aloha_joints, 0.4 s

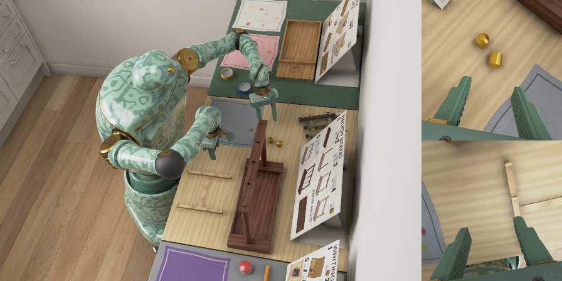R joints 133 12 -104 120 -94 83 -118, 375 -3 120, 0 1 -100, 25 -97 -1, 52. L joints 63 69 -43 129 107 -89 28, 486 247 83, 31 -36 -88, -77 -64 -1, 50. Torso joints 183. Base. Camera 1033 -888 1627, -37 49 -79, 87 47 -12
[1.093, 1.210, -0.747, 2.245, 1.868, -1.558, 0.496, 0.45, 2.328, 0.211, -1.821, 2.094, -1.642, 1.452, -2.053, 0.48, 0.183, 0.000, 0.000, 0.000]

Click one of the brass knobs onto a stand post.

[1.102, 1.065, -0.810, 2.181, 1.760, -1.592, 0.547, 0.45, 2.328, 0.211, -1.821, 2.094, -1.642, 1.452, -2.052, 0.48, 0.183, 0.000, 0.000, 0.000]
